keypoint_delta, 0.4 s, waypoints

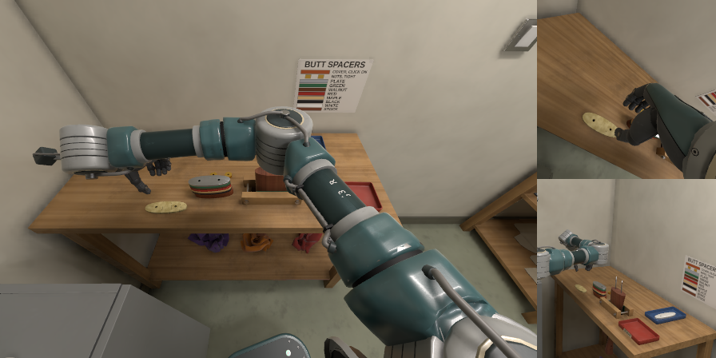R -315 415 360, -2 100 1, -5 -1 100, 47, tips 15 16 124, 21 79 125, 4 78 125, -13 79 121, -28 81 109. Base. Head -18 48. Camera 1365, 1 75 66, 100 -1 0

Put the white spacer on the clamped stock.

R549422525484499496517500503t500499500i500500500m500500500r500499500l500500500 B500500500 E500500
